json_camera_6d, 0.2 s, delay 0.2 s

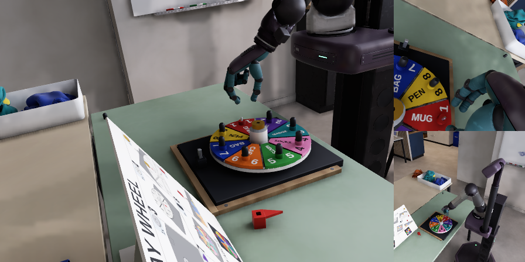R 127 -89 847, 13 88 45, -99 7 15, 27, tips 15 26 124, 24 67 125, 6 67 126, -10 40 66, -21 40 59. Base. Camera 448, -12 -89 -45
{"arm": {"position": [0.127, -0.089, 0.847], "rotation": [-0.103, 0.462, -0.881, -0.986, 0.069, 0.151], "gripper": 0.027, "thumb": [0.015, 0.026, 0.124], "index": [0.024, 0.067, 0.125], "middle": [0.006, 0.067, 0.126], "ring": [-0.010, 0.040, 0.066], "little": [-0.021, 0.040, 0.059]}, "base": [0.000, 0.000, 0.000]}

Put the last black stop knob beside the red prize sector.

{"arm": {"position": [0.020, -0.099, 0.913], "rotation": [-0.120, 0.460, -0.880, -0.985, 0.053, 0.162], "gripper": 0.026, "thumb": [0.015, 0.027, 0.124], "index": [0.024, 0.068, 0.125], "middle": [0.006, 0.067, 0.126], "ring": [-0.010, 0.040, 0.066], "little": [-0.021, 0.040, 0.059]}, "base": [0.000, 0.000, 0.000]}
